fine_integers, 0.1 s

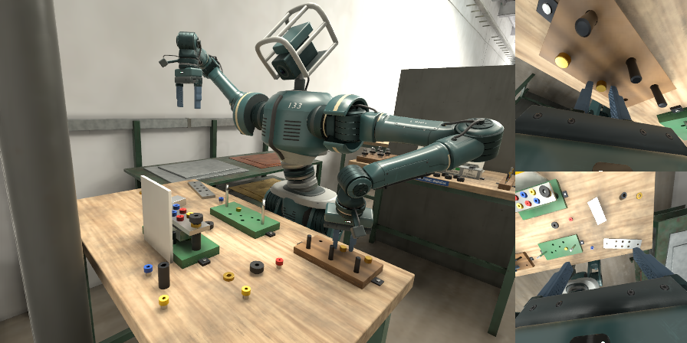R 323 -263 376, 0 0 -100, 0 -100 0, 110. L 208 334 39, -29 -17 -94, 50 -87 0, 30. Base. Camera 854 651 402, -68 -69 -25, -72 69 5
32340,-26281,37592,31416,-20,6,11000,20768,33413,3878,29100,7766,-5064,2974,0,0,0

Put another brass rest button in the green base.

32341,-26282,37591,31417,-19,6,11000,20770,33421,3895,29099,7773,-5057,0,-23,-6,1
